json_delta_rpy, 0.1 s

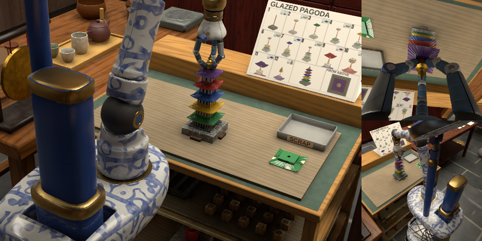R 508 -26 1071, 0 -1 -100, 34 94 -1, 19, tips 0 -17 146, 15 8 146, -15 10 147. Base. Camera -944 -722 1777, 76 42 -50, 50 -87 4

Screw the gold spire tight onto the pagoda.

{"arm": {"position": {"x": -0.4, "y": -0.5, "z": -0.9}, "rotation": {"roll": -0.2, "pitch": 0.1, "yaw": -12.8}, "grip": 0.03, "middle": {"middle_x": -1.0, "middle_y": -0.1, "middle_z": 1.0}}}
